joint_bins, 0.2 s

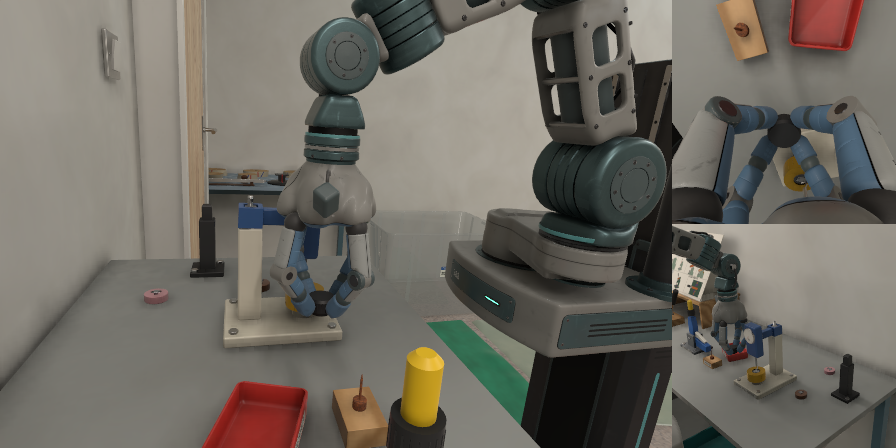R joints -75 74 15 109 0 55 61, 464 169 95, 1 0 -100, 51 -86 1, 26, tips 0 -22 157, 23 0 157, 0 23 157, -23 0 157. Torso joints 533. Base. Camera 564 603 297, -24 -94 -25, -97 23 6

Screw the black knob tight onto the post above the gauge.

138 122 115 114 128 155 120 18 128 128 128 128 128 128 128 128 128 128 128 128 128 128 128 128
